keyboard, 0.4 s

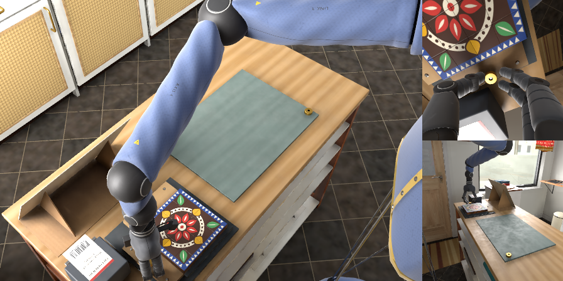R -153 1139 479, -2 100 -4, 35 -3 -94, 28, tips 0 -26 176, 15 24 177, -15 24 177. Base. Camera 1189, 1 79 61, 100 -1 0

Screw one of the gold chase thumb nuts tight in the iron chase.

> d30 r1 s20 k4 e1 j2 z2 index 0 1 1 middle 0 1 1 B 0 0 0.1
